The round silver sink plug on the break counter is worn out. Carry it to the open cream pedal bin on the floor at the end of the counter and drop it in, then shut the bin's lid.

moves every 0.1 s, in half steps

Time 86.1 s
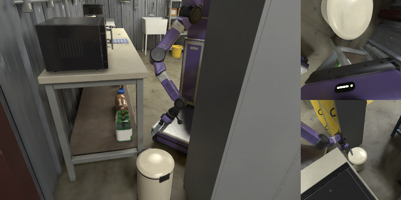C529 R515703507445583491452459422109e514583556

done
